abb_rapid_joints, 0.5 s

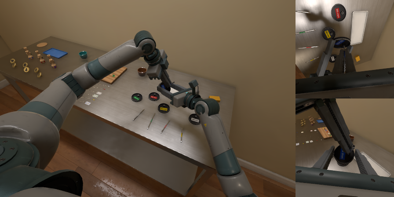R joints 32 -3 -37 93 -140 49 -12, 679 216 1025, 49 82 -29, 84 -54 -11, 69. L joints 57 41 -46 106 67 -87 -35, 681 204 1051, 34 -32 -88, 94 14 32, 5. Torso joints 798. Camera 128 39 1525, 62 32 -72, 45 -89 0
T_ROB_R: MoveAbsJ [31.8,-2.5,-37.0,93.4,-140.3,48.7,-11.7], vmax, fine, tool0;
T_ROB_R: g_MoveTo 68.7;
T_ROB_L: MoveAbsJ [57.3,41.3,-46.2,105.7,66.6,-87.1,-35.3], vmax, fine, tool0;
T_ROB_L: g_MoveTo 4.8;
Set_torso [798.0];

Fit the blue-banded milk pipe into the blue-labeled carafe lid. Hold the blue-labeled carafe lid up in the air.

T_ROB_R: MoveAbsJ [31.7,-2.4,-36.9,93.8,-140.5,48.7,-11.7], vmax, fine, tool0;
T_ROB_R: g_MoveTo 58.7;
T_ROB_L: MoveAbsJ [57.5,41.0,-46.5,105.3,66.5,-87.4,-35.4], vmax, fine, tool0;
T_ROB_L: g_MoveTo 19.8;
